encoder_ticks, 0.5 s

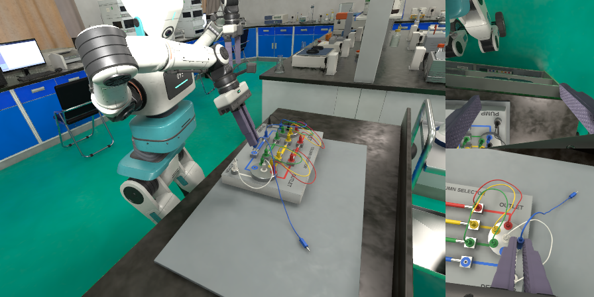R joints 131 38 -115 123 -87 75 91, 449 -161 193, 41 -8 -91, -17 -98 1, 11. L joints 158 73 -112 123 -49 115 -124, 260 319 306, 0 0 -100, 0 100 0, 128. Torso joints 304. Base. Camera 583 -778 558, -31 79 -52, 95 31 -8
3542,2482,739,3453,1054,2905,3083,11,3840,2878,776,3450,1493,3354,637,128,304,0,0,2048

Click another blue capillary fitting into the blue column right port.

3525,2087,756,3535,847,2975,3607,0,3841,2878,776,3450,1493,3354,637,128,304,0,0,2048
